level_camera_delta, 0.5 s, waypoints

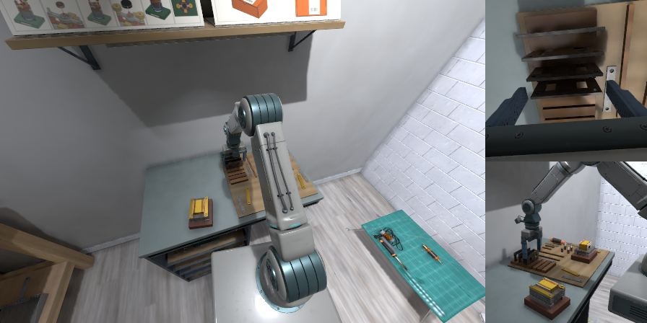R -47 672 624, -1 100 1, 95 1 31, 108. Base. Camera 748, 0 73 68, 100 0 0

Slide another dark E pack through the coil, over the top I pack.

R500495500500500500485 B500500500
